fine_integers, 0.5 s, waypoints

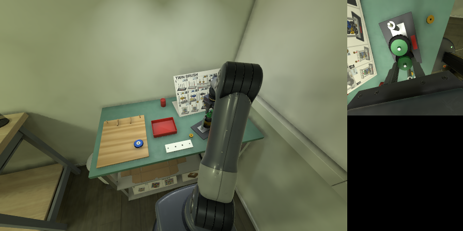R 508 -246 961, -1 0 -100, -94 -33 1, 37. Base. Head -16 46. Camera 18 131 1543, 67 -19 -72, -28 -96 0
50811,-24618,96058,25621,-18084,-166,3683,0,0,0,-2789,8025

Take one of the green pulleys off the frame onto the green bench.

50218,-24011,100813,25620,-18078,-120,2898,3,-8,-1,-2818,8012
